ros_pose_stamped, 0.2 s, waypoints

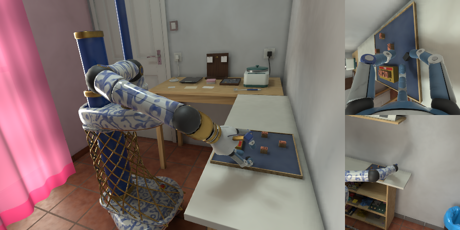R 624 -227 54, 57 54 -62, -45 -42 -78, 35, tips 0 -25 147, 22 13 147, -22 13 147. Base. Camera 667 -813 418, -42 83 -37, 91 42 -8
pose: {position: {x: 0.6244, y: -0.2274, z: 0.0541}, orientation: {x: -0.826, y: 0.357, z: -0.171, w: 0.401}}
gripper: {position: 0.0353}
thumb: {thumb_x: 0.0000, thumb_y: -0.0251, thumb_z: 0.1466}
index: {index_x: 0.0224, index_y: 0.0134, index_z: 0.1466}
middle: {middle_x: -0.0224, middle_y: 0.0128, middle_z: 0.1468}
base: {forward: 0.0000, left: 0.0000, turn_left: 0.000}

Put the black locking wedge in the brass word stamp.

pose: {position: {x: 0.6252, y: -0.2247, z: 0.0518}, orientation: {x: -0.826, y: 0.356, z: -0.171, w: 0.401}}
gripper: {position: 0.0352}
thumb: {thumb_x: 0.0000, thumb_y: -0.0247, thumb_z: 0.1465}
index: {index_x: 0.0225, index_y: 0.0132, index_z: 0.1467}
middle: {middle_x: -0.0224, middle_y: 0.0126, middle_z: 0.1469}
base: {forward: 0.0000, left: 0.0001, turn_left: 0.000}
